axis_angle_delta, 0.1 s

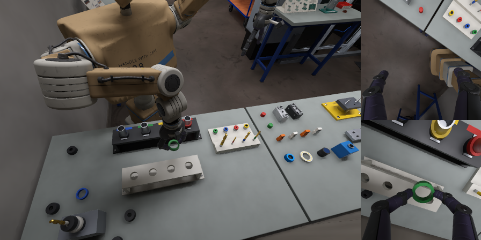R 407 -152 173, 1 -1 -100, 27 96 0, 37, tips 0 -23 145, 0 31 146. L 367 422 333, 0 0 -100, 0 -100 0, 126, tips 0 75 146, 0 -74 147. Base. Camera 621 -352 738, -40 44 -81, 73 69 2

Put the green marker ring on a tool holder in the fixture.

right position: -3.5 3.8 0.9; rotation: 0.42 0.91 0.01 0.6; gripper: 2.3; thumb: 0.0 1.6 -0.6; index: 0.0 -2.6 -0.8
base: 0.0 0.0 0.0
